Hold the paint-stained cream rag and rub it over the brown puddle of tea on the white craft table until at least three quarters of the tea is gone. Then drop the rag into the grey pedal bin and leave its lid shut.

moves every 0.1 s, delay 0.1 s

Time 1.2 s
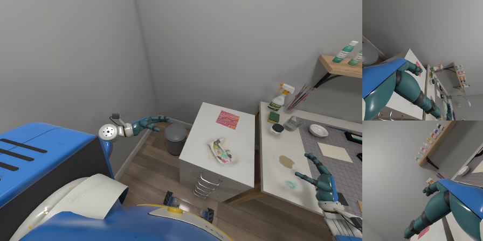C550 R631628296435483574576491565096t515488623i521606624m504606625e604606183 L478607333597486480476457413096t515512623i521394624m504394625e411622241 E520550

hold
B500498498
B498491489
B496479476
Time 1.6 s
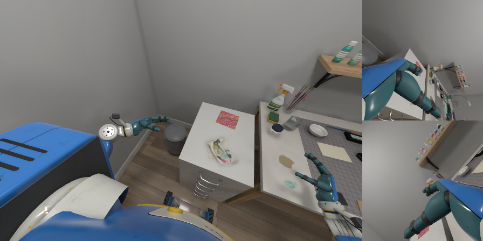C550 R631628295435483574576490565096t515488623i521606624m504606625e605606182 L479608333597486480476456413096t515512623i521394624m504394625e413622240 E520550

B494467462
B492457450
B489449440
B487443432
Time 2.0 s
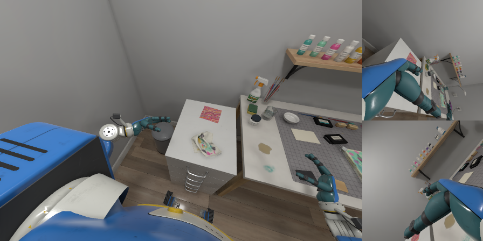C550 R632628295435483574576490565096t515488623i521606624m504606625e605606186 L480608333597486480476456413096t515512623i521394624m504394625e411622239 E520550

B486439428
B487439427
B487441429
B487444433
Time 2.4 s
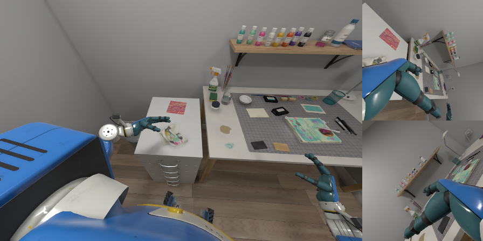C550 R630629295435483574576491565096t515488623i521606624m504606625e603606183 L478607333597487480476457413096t515512623i521394624m504394625e410622241 E520550

B489450440
B491459450
B494469463
B497481478
